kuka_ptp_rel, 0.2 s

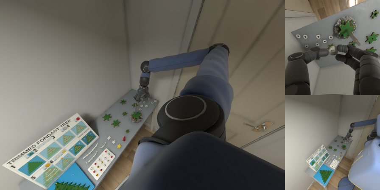R joints 62 95 -77 126 -69 -16 51, 485 -615 229, 18 -7 -98, 37 93 0, 19, tips 0 -21 158, 15 20 159, -15 20 160. Torso joints 894. Base. Head -55 43. Camera 99 -79 896, 42 -60 -68, -82 -57 0

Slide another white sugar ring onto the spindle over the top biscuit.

PTP_REL {A1 0.61, A2 -3.52, A3 2.26, A4 2.67, A5 -4.36, A6 -0.38, A7 3.84}
GRIP(3.7)
